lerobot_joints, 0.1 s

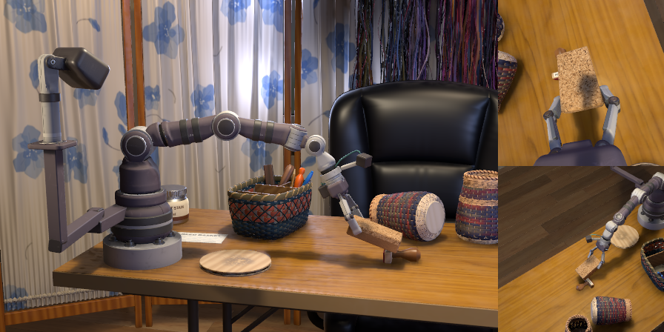R joints -13 72 0 38 8 42 7, 458 79 834, 49 0 -87, -2 -100 -1, 61. Camera 599 -1331 1216, -26 95 -18, 97 26 -1
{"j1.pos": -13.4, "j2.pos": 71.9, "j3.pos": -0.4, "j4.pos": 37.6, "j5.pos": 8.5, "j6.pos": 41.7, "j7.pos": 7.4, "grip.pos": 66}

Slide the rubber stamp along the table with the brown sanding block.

{"j1.pos": -12.4, "j2.pos": 77.3, "j3.pos": -1.2, "j4.pos": 30.5, "j5.pos": 7.6, "j6.pos": 42.8, "j7.pos": 7.5, "grip.pos": 50}
